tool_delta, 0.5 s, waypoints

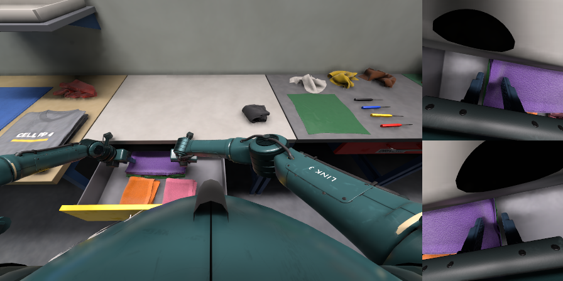R -129 627 395, -15 94 32, 99 14 5, 34. L -397 625 393, 15 93 33, 99 -15 -4, 34. Base. Head 0 50. Camera 1308, 0 77 64, 100 0 0

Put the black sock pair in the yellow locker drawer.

R509493374497494501503 L507507374503493500503 B500500500
